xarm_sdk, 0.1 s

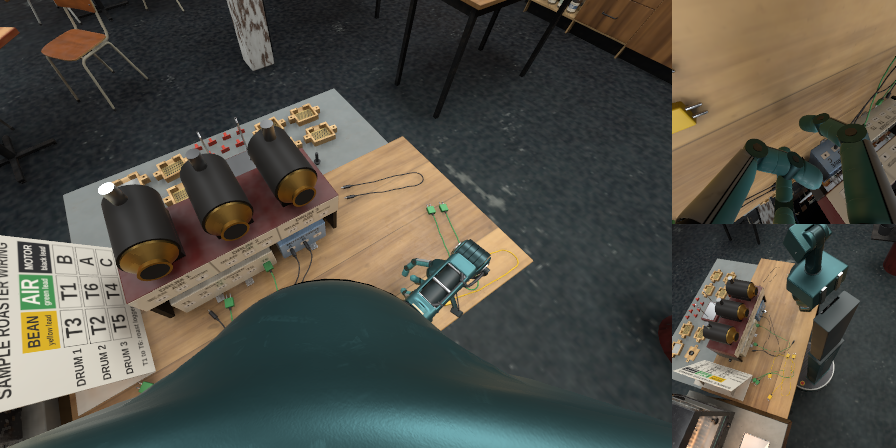R 338 -231 60, 14 57 -81, 19 79 59, 42, tips 0 29 107, 25 15 152, -25 14 152. Base. Head -3 60. Camera 96 -4 852, 50 -2 -87, -5 -100 0
arm.set_servo_cartesian([337.5, -230.5, 59.6, 144.1, 0.3, 166.6])
arm.set_gripper_position(241)
arm.move_thumb(0.0, 29.3, 106.7)
arm.move_index(25.5, 14.7, 152.3)
arm.move_middle(-25.0, 14.4, 152.3)
base.move(0.0, 0.0, 0.0)
head.move(-2.8, 60.3)

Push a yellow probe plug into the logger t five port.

arm.set_servo_cartesian([343.8, -271.5, 58.1, 147.6, 0.5, 180.6])
arm.set_gripper_position(240)
arm.move_thumb(0.0, 29.0, 106.4)
arm.move_index(26.0, 14.5, 152.4)
arm.move_middle(-25.2, 14.6, 152.2)
